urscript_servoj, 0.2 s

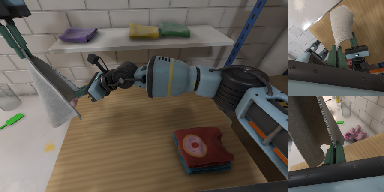R joints 103 8 -92 82 -83 23 -13, 521 199 1070, 17 88 -44, 98 -19 0, 4. L joints 148 38 -114 76 131 -105 80, 489 270 1244, -18 -12 -98, 70 -72 -4, 3. Torso joints 471. Base. Head -6 45. Camera 152 -8 1393, 71 -7 -70, -10 -100 0
servoj([1.7948, 0.1453, -1.5990, 1.4305, -1.4466, 0.4074, -0.2340]) # right
rq_move(246) # right
servoj([2.5839, 0.6694, -1.9927, 1.3196, 2.2822, -1.8249, 1.3977]) # left
rq_move(249) # left
set_torso([0.471])
set_base([0.000, 0.000, 0.0000])
set_head([-0.0978, 0.7804])

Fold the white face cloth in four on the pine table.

rq_move(241) # right
servoj([2.5837, 0.6692, -1.9924, 1.3191, 2.2819, -1.8257, 1.3951]) # left
rq_move(252) # left
